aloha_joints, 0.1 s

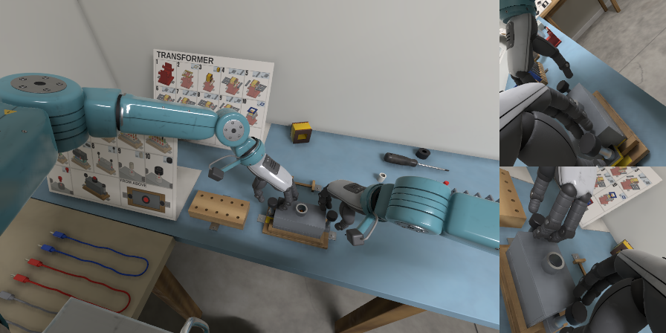R joints 72 44 -90 119 39 -60 53, 437 -96 100, 0 0 -100, 84 54 0, 39, tips 15 20 124, 24 73 125, 6 74 125. L joints 87 32 -104 94 108 -42 -42, 439 49 99, 0 0 -100, 3 100 0, 37, tips 15 -21 124, 24 -73 125, 7 -73 125. Torso joints 381. Base. Head 15 48. Camera 121 20 576, 65 17 -74, 26 -97 0
[1.525, 0.557, -1.822, 1.634, 1.883, -0.728, -0.738, 0.39, 0.015, -0.021, 0.124, 0.024, -0.073, 0.125, 0.007, -0.073, 0.125, 1.251, 0.762, -1.563, 2.085, 0.683, -1.044, 0.933, 0.40, 0.015, 0.020, 0.124, 0.024, 0.073, 0.125, 0.006, 0.074, 0.125, 0.381, 0.000, 0.000, 0.000, 0.263, 0.838]

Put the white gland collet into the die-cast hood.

[1.531, 0.560, -1.820, 1.639, 1.884, -0.732, -0.733, 0.39, 0.015, -0.020, 0.124, 0.024, -0.073, 0.125, 0.007, -0.073, 0.125, 1.259, 0.764, -1.559, 2.092, 0.692, -1.051, 0.931, 0.40, 0.014, 0.020, 0.124, 0.024, 0.073, 0.125, 0.006, 0.074, 0.125, 0.381, 0.000, 0.000, 0.000, 0.263, 0.838]
